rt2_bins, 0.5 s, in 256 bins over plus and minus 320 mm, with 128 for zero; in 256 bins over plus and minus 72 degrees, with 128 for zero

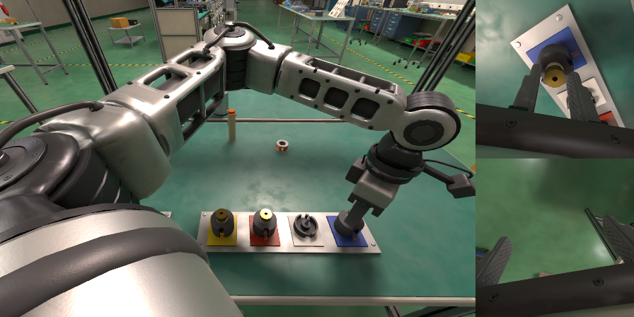R 250 -420 282, 0 1 -100, 20 98 1, 110. L 416 71 70, 0 0 -100, -100 -8 0, 32. Base. Head 49 41. Camera 96 63 406, 50 56 -66, 75 -66 0

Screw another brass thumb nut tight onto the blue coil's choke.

0 128 128 128 128 128 128 0 128 128 128 128 128 122 225 128 128 128 128 128
